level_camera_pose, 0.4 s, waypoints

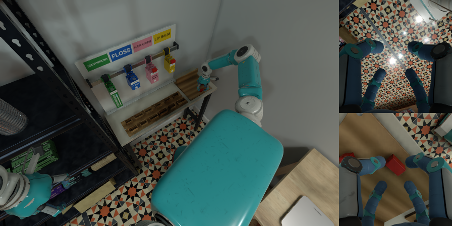R 266 937 794, 1 100 -2, -80 -1 -61, 41, tips 0 -27 123, 27 0 123, 0 28 123, -27 0 123. L -289 460 26, -1 100 0, 66 0 75, 48, tips 0 31 123, 30 0 124, 0 -30 124, -30 0 124. Base. Camera 976, 1 86 52, 100 -1 0
R567734448501600498420499439041t500500500i500500500m500500500r500500500 L428615256499600500566500575048t500500500i500500500m500500500r500500500 B500500500

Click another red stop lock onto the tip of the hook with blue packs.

R566739448501600498418499442041i499500499
